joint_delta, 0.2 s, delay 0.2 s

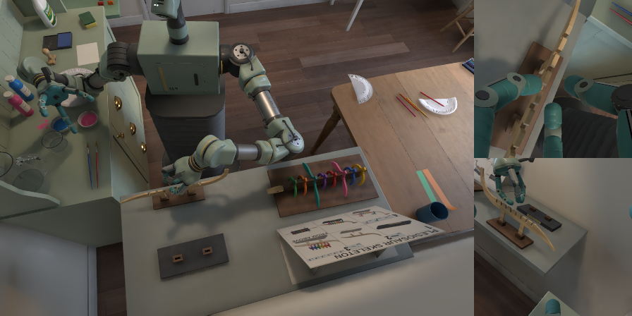R joints -19 40 79 136 -81 91 -128, 266 -362 260, 74 67 -7, 65 -74 -18, 142, tips 0 -82 147, 71 41 147, -71 41 147. L joints 78 28 -65 111 -119 87 -54, 474 -33 148, 12 -62 -78, -36 -75 55, 25, tips 0 20 146, 18 -10 147, -17 -10 147. Torso joints 376. Base. Camera 798 140 1017, -43 6 -90, 4 100 5

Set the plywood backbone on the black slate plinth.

L494503497504496495502501t500500500i500500500m500500500 B500500500
